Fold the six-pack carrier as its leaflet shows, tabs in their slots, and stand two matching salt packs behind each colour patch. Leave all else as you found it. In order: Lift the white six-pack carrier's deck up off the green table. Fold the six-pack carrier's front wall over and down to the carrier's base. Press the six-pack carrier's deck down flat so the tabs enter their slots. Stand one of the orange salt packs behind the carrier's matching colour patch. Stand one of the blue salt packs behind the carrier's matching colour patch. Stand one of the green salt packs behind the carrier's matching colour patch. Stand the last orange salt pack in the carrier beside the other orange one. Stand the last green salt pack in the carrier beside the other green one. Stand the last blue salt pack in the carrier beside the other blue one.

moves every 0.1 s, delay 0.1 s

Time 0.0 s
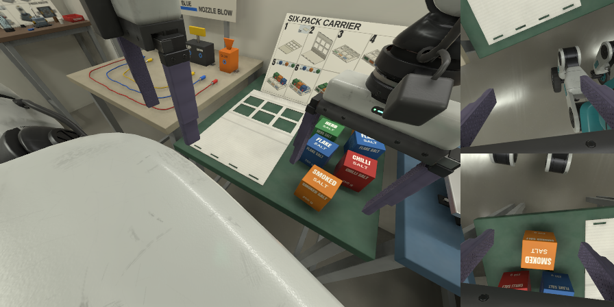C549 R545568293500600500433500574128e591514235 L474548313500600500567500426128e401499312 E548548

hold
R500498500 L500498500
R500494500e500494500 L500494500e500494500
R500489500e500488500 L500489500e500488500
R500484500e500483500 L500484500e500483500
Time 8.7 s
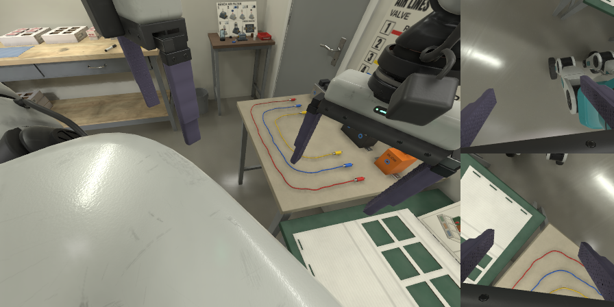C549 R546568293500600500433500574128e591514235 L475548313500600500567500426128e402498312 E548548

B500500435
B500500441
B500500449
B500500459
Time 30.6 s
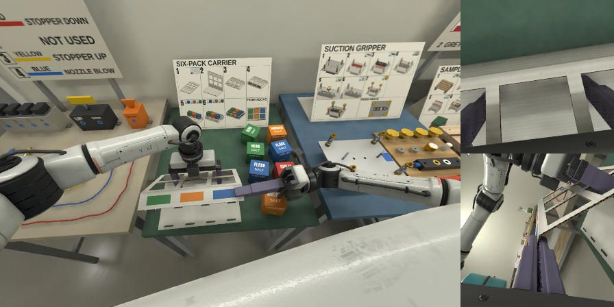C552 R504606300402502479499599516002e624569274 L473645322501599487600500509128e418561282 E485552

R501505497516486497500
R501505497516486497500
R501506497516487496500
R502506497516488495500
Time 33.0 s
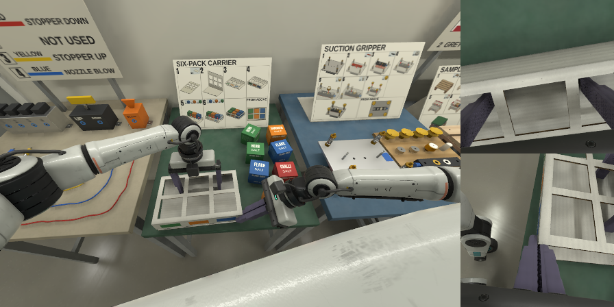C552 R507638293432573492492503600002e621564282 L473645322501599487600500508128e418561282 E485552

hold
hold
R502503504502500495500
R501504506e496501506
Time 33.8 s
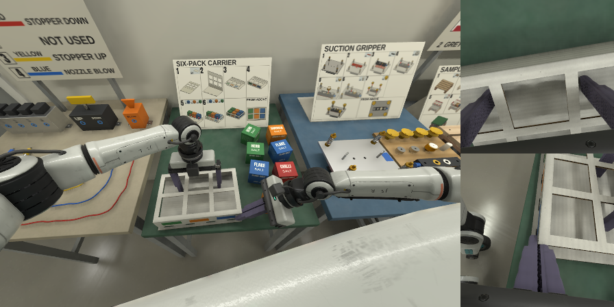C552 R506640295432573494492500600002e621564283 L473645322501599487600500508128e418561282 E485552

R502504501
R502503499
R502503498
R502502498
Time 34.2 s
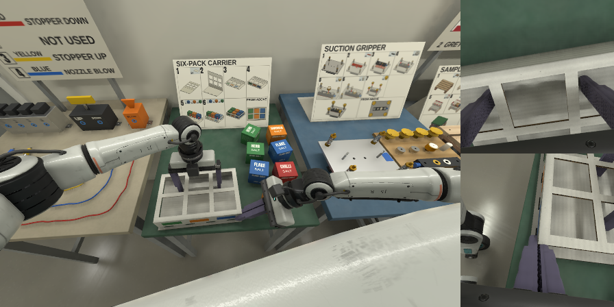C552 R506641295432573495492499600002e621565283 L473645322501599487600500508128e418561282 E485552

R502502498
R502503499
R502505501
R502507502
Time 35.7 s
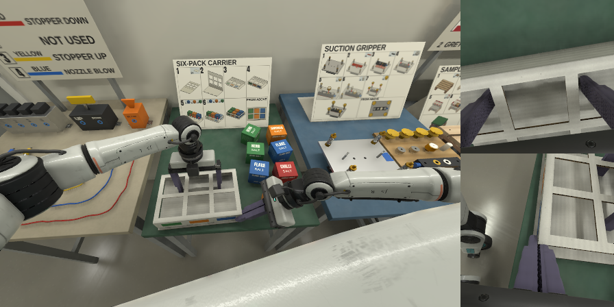C552 R507641294432573494491501600002e621565283 L473644322501599487600500508128e418561282 E485552

hold
hold
hold
R503501503
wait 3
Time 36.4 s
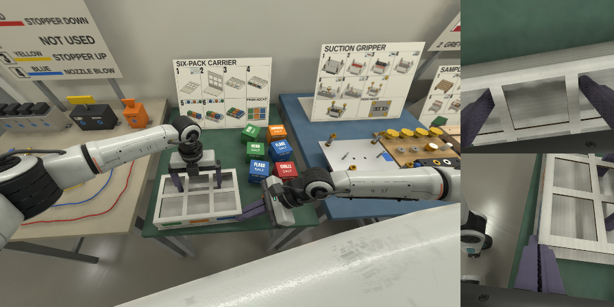C552 R507640295432573494491501600002e621565283 L473644322501599487600500508128e418561282 E485552

R502502505
R502503506502501497500
R502504505
R502504503
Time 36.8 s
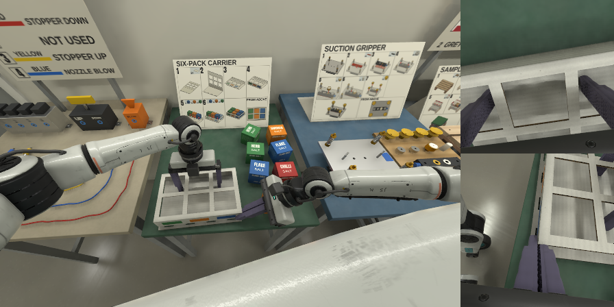C552 R507641296432573494491500600002e621565283 L473645322501599487600500508128e418561282 E485552

R502503500
R503502499
R503503498
R503503498
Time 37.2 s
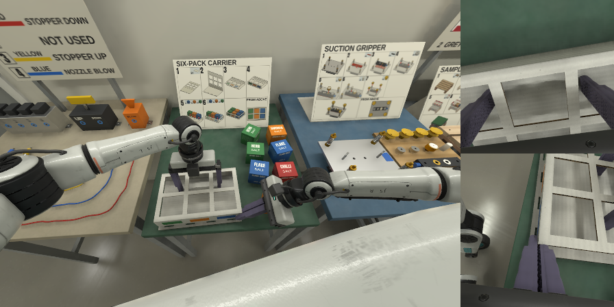C552 R507641296432573495492499600002e621565283 L474645322501599487600500508128e418561282 E485552

R503503497
hold
R503506499
R502507502
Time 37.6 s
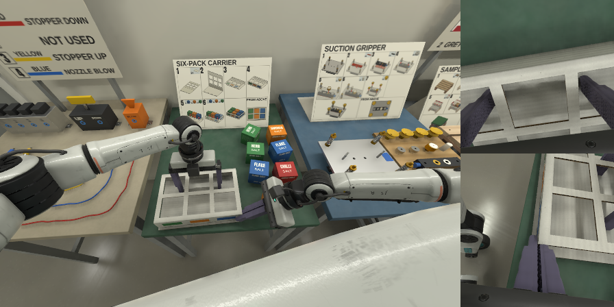C552 R507642295432573495492499600002e621565282 L474645322501599487600500508128e418561282 E485552

hold
R502506503
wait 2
R502504502500501496514
R502503502500501496508
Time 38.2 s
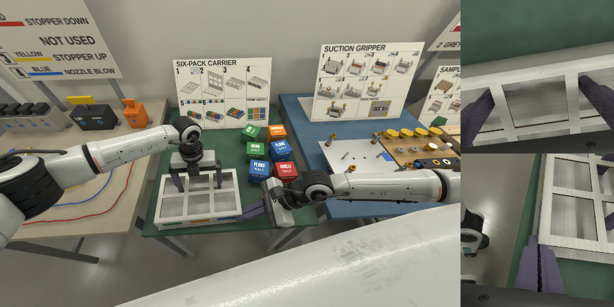C552 R507642295432573495491498600002e621565283 L474645322501599487600500508128e418561282 E485552

hold
hold
hold
hold
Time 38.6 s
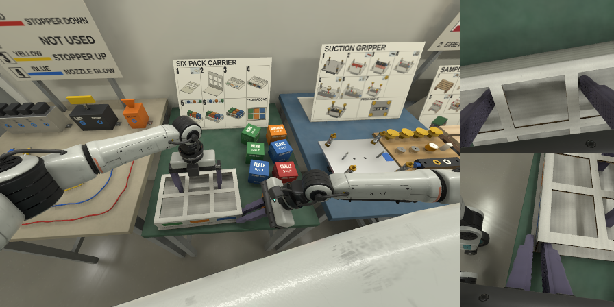C552 R507643295434575496492498600010e620566282 L474645322501599487600500508128e418561282 E485552

hold
hold
hold
R499500499
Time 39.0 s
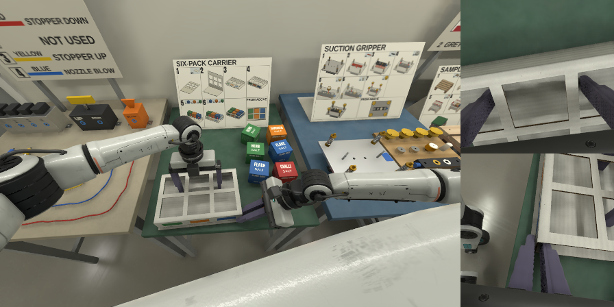C552 R507643295434575496492499600010e620566283 L474645322501599487600500508128e418561282 E485552

R498500499
hold
hold
hold
R505497500 L498493500
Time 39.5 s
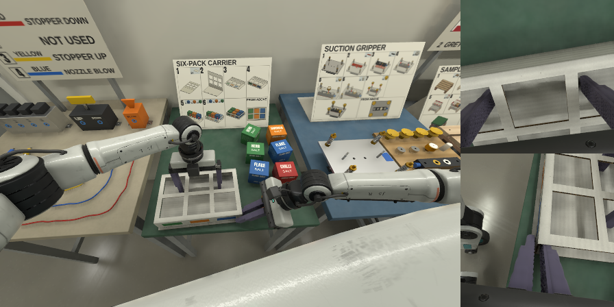C552 R507643295434575496492498600010e620566283 L474645322501599487600500508128e418561282 E485552

R511492501 L498479502
R516483501 L500463506
R520476501 L500454506
R524468502 L495451505
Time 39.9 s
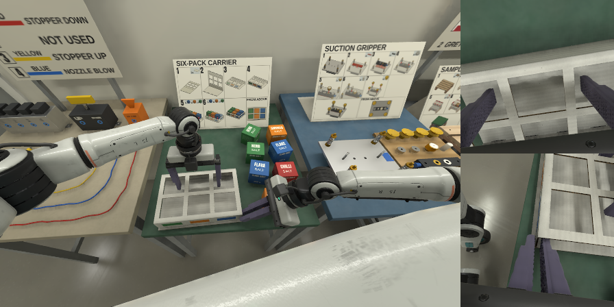C552 R511639295435575496492499600010e624561281 L473636322501599486600500508128e417557282 E485552

R524463502500500499540 L489453501
R516472501499500495540 L477461494500500500500
R509485502498501491540 L467471486501500500500
R507493505498503487540 L460483481501499500500
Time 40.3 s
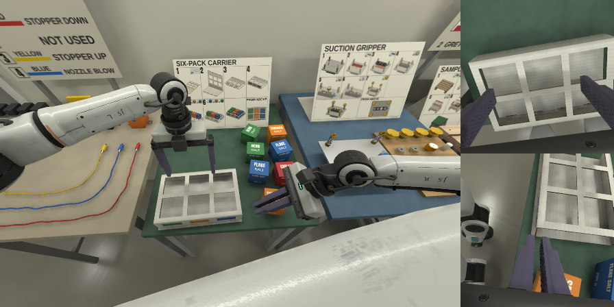C552 R521625296437578496493499600010e630548275 L468616323501599487600500508128e410547282 E485552

R509495507499504485540 L457491479502499501500
R512497509499504484540 L456496477502500501500
R513498509499504484533 L456496477502500500500
R513499509499504484500 L456496477501500500500
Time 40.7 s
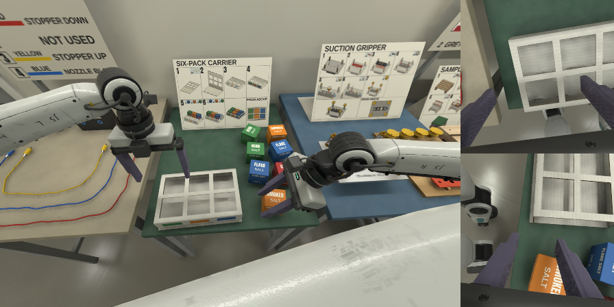C552 R525622299455589497498502600066e627551280 L449610314501600491600500509128e392544270 E485552

R513500509500504484500e483506523 L455496477501499501500
R514500510500504484500 L456496477502499501500
R514500510500504484500 L456496477502500500500
R512500508501504485500 L456496477502500500500
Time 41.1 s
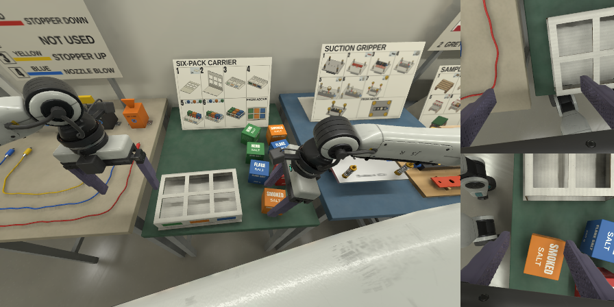C552 R531622303477597498505503600083e620553290 L430608304500600495600500509128e377542253 E485552

R511500507501504487500 L457496478502500501500
R509500505500503489500 L460496480502499501500
R506500504500502492500 L464496482
R503500503 L472497485501500501500
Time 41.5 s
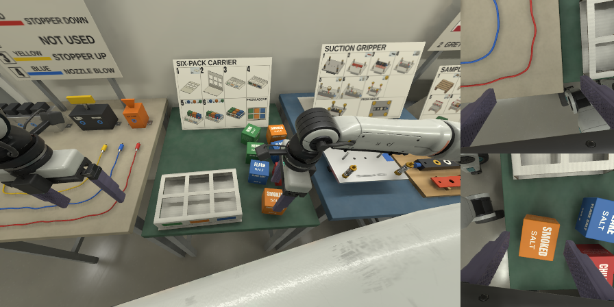C552 R536622306497600500511501599083e613556297 L411606294500600499600500510128e369541232 E485552

L480498490
L490499495
hold
hold
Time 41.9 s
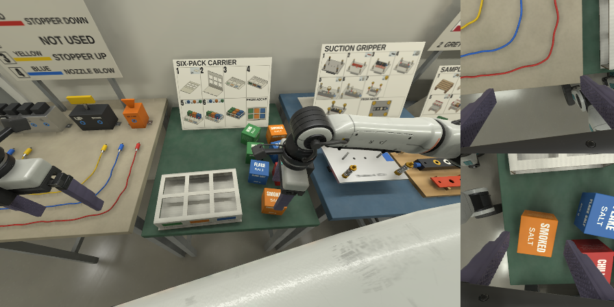C552 R536621307500600500512500599083e611556298 L402605289500600500600500510128e367540223 E485552

L500500500
R500502499
R501512499
R501522499
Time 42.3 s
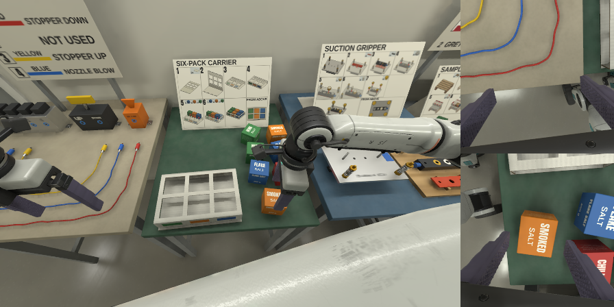C552 R536622306500600500512500599083e611556298 L402605289500600500600500510128e367540223 E485552

R501525499
R500521500500500500460
R500513500500500500460
R499506500500500500460
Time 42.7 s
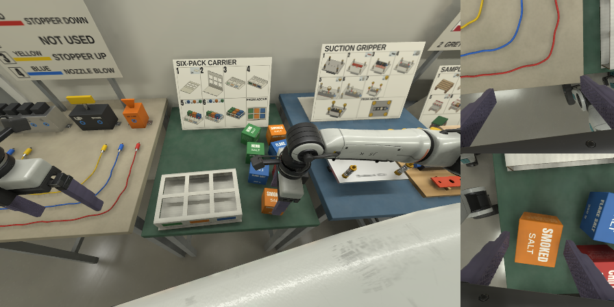C552 R537631306500600500512500599083e611560297 L402605289500600500600501510128e367540223 E485552

hold
hold
R500500500500500500460
R500499500501500500490
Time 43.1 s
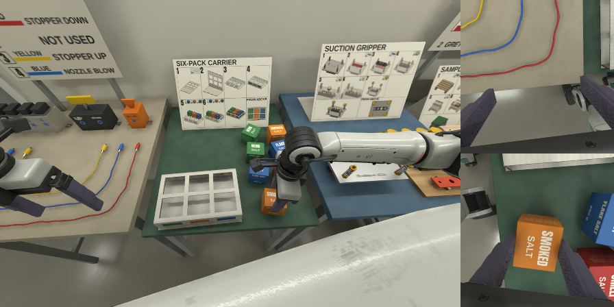C552 R537633306500600500512500599062e611561297 L402605289500600500600501510128e367540223 E485552

R500499500501500500490
R500500500500500500490
hold
hold
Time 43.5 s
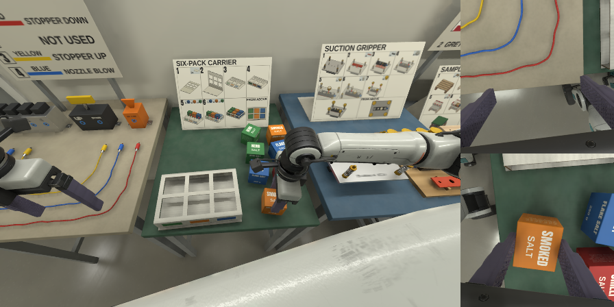C552 R537633306500600500512500599062e611561297 L402605289500600500600501510128e367540223 E485552

R500487500
R498473500501499501500
R490461503502497502500
R481455505501496502500
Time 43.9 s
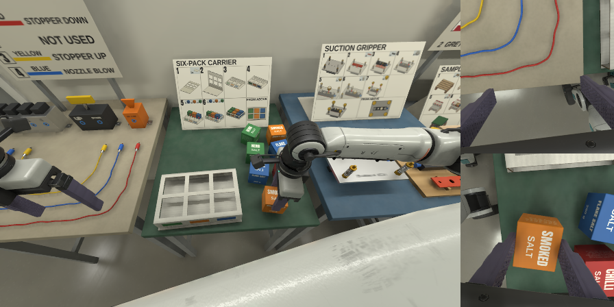C552 R536627306499600501511499599062e611559297 L402605289500600500600501510128e367540223 E485552

R467462508501495502500
R456474511502495502500
R450486512503496502500
R448494513503496503500
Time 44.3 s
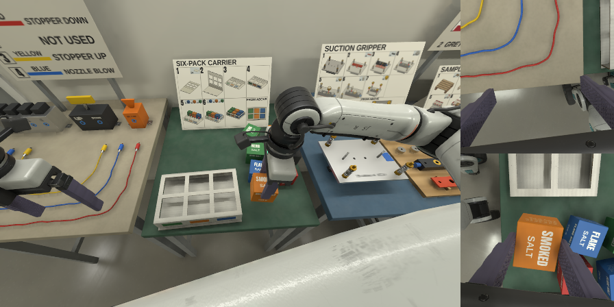C552 R526613309497600502505498600062e599556307 L402605289499600500600501510128e367540223 E485552

R447498513503495503500
R447499512502495503500
R446500513503495503500
R447502513503496503500
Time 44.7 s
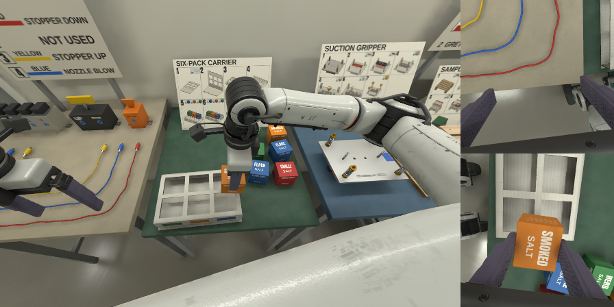C552 R500610315493600505498494600062e578558316 L402605289499600500600501510128e367540223 E485552

R452505512503496503500
R459508510503496503500
R472513507
R484515505501499501500
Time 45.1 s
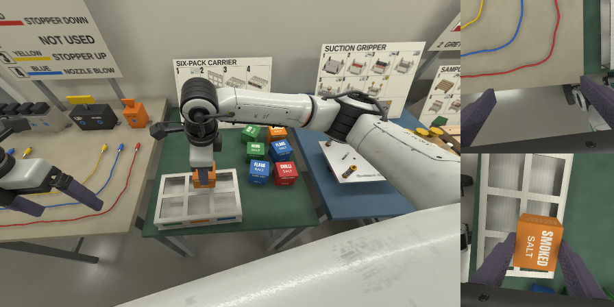C552 R479613320490599509492491599062e560558318 L402605289499600500600501510128e367540223 E485552

R494510502
hold
hold
hold
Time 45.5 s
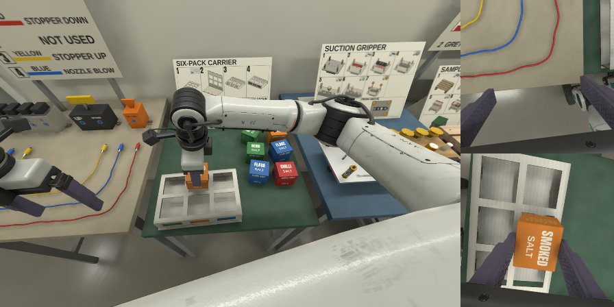C552 R475617321489599509491490599062e556560317 L402605289499600500600501510128e367540223 E485552

hold
R500502500
R500504500
R500505500500500501500
R500505500
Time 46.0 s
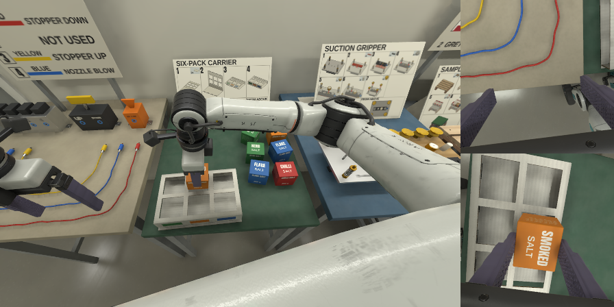C552 R475618321489599509491490599062e557561317 L402605289500600500600500510128e367540223 E485552

R502505499
R503504498
R501505499499500498500
R499506500497500496500
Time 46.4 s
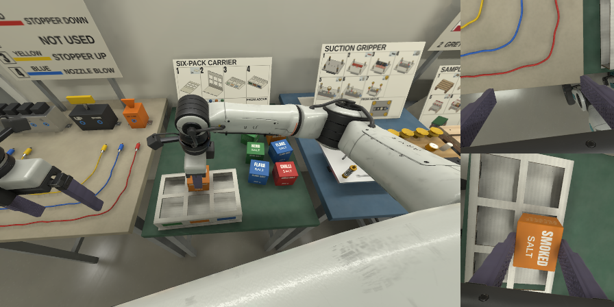C552 R475620321488599509491490599062e558562316 L402605289500600500600500510128e367540223 E485552

R497508502496500494500
R496511503495500493500
R496516503496500495500
R498519502497500497500
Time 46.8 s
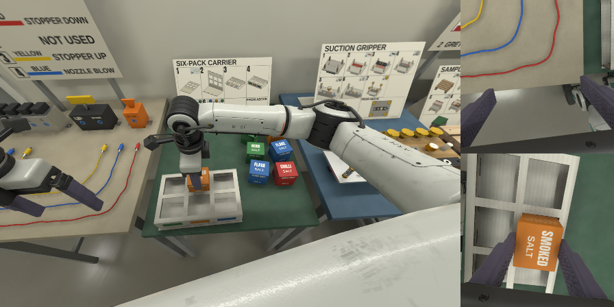C552 R474625322497600503490497599062e551562316 L402605289499600500600501510128e367540223 E485552

R499517501
R499512500
R500506499
hold
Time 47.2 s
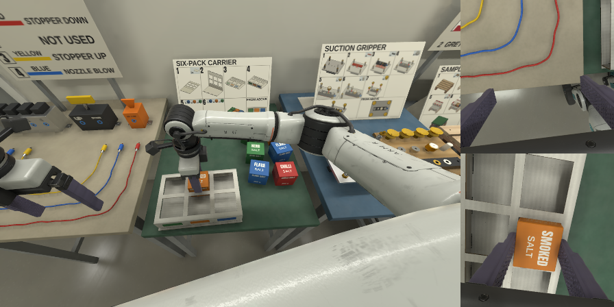C552 R474632322500600500490500600062e549565315 L402605289499600500600501510128e367540223 E485552

hold
R500501500500500500514
R500501500500500500507
hold
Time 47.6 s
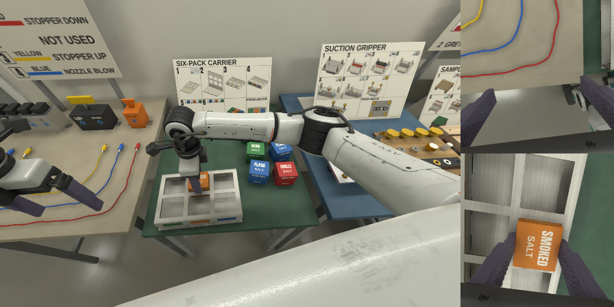C552 R474632322500600500490500600062e548565315 L402605289500600500600501510128e367540223 E485552

hold
hold
hold
hold
hold
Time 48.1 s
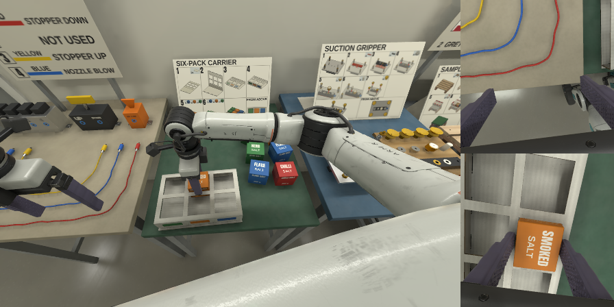C552 R474633322500600500490500600069e548565315 L402605289500600500600501510128e367540223 E485552

R500486500
R503473502500500500514
R517474509500499500500
R533483515
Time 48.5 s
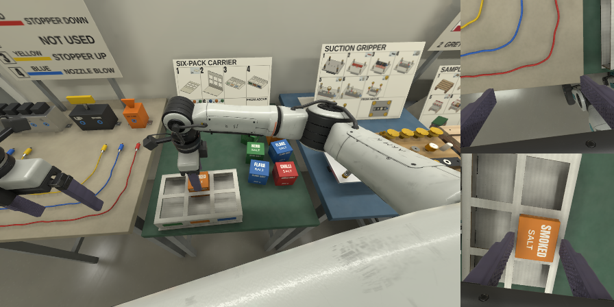C552 R475625323499600500490499599069e549562316 L402605289500600500600500510128e367540223 E485552

R541491519499498500500
R543496521499497499500
R543499521500496499500
R543500521500496500500
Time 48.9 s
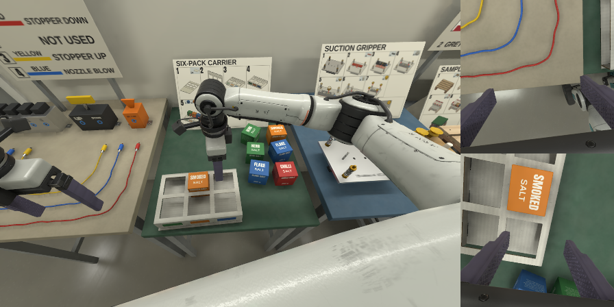C552 R493622331500600500486500599083e565559317 L402605289500600500600500510128e367540223 E485552

R544500521500497500500
R544500521500497499500
R543501521500497499500
R543500521500497500500
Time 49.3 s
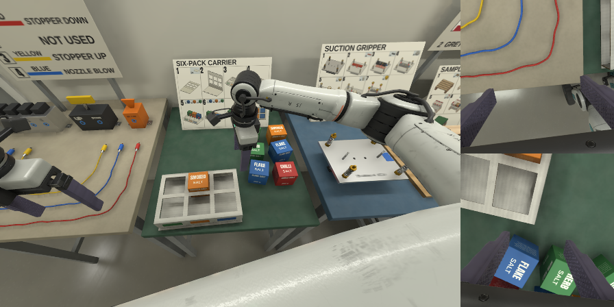C552 R512622341500600500481500598083e581557315 L402605289500600500600500510128e367540223 E485552

R544500521500497500500
R544500521500497499500
R543500521500497499500
R542500521500497500500
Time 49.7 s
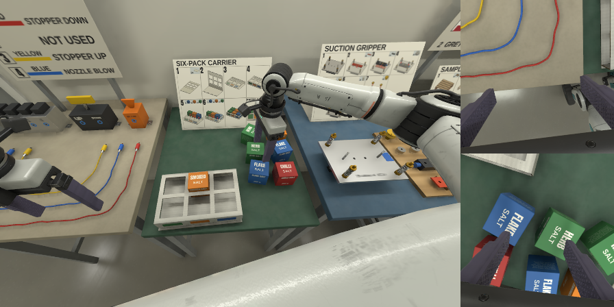C552 R532622350500600500476500597083e594554311 L402605289500600500600500510128e367540223 E485552

R540500519500497500500
R536500517
R527500513500499499500
R519500510500499499500
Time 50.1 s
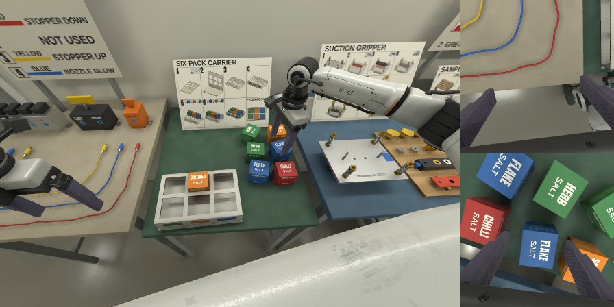C552 R548622358500600500473500596083e602552306 L402605289500600500600500510128e367540223 E485552

R510500506500499500500
hold
hold
hold
R501512500
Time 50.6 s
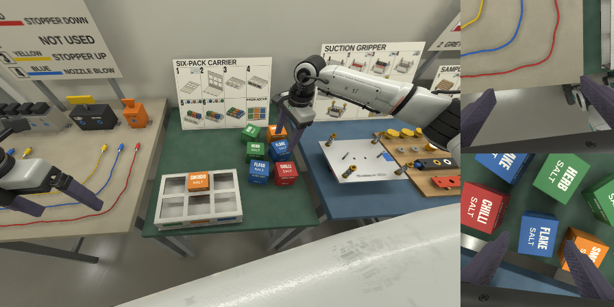C552 R552622360500600500471500596083e604552306 L402605289500600500600501510128e367540223 E485552

R501523500
R501526500
R500521500501500500460
R500513500501500500460
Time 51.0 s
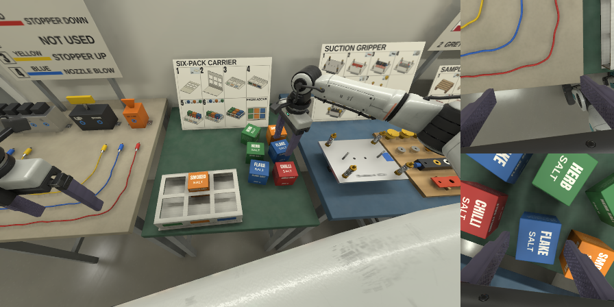C552 R552629360500600500471500596083e603554305 L402605289500600500600501510128e367540223 E485552

R500505500500500500460
hold
R500500500500500500460
R500500500500500500490
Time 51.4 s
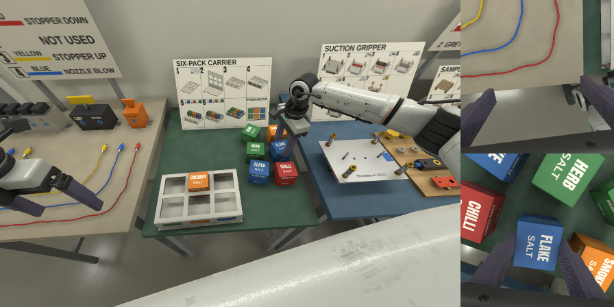C552 R552633360500600500471500596062e603556305 L402605289500600500600501510128e367540223 E485552

R500500500500500500490
R500500500500500500490
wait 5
R500489500
R499476499501501500500
R493462496501502501500
R486456492501503502500
